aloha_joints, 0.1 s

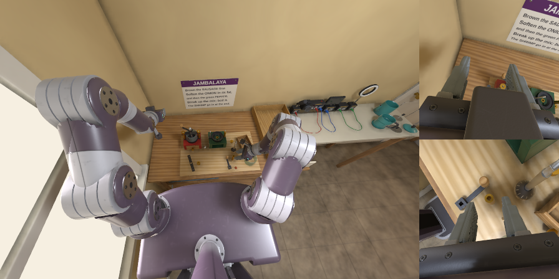R joints 29 52 54 68 77 33 11, 401 -239 965, 22 49 -84, 91 -42 0, 41. L joints 3 10 28 119 0 -32 0, 536 214 1297, 82 5 -57, 6 -100 0, 60. Torso joints 979. Base. Camera 12 -8 1840, 52 -5 -85, -10 -100 0
[0.056, 0.181, 0.486, 2.075, 0.000, -0.565, -0.001, 0.64, 0.502, 0.916, 0.945, 1.181, 1.344, 0.584, 0.187, 0.43, 0.979, 0.000, 0.000, 0.000]

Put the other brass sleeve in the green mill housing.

[0.056, 0.182, 0.486, 2.075, 0.001, -0.565, -0.002, 0.64, 0.503, 0.928, 0.943, 1.171, 1.339, 0.574, 0.185, 0.43, 0.979, 0.000, 0.000, 0.000]
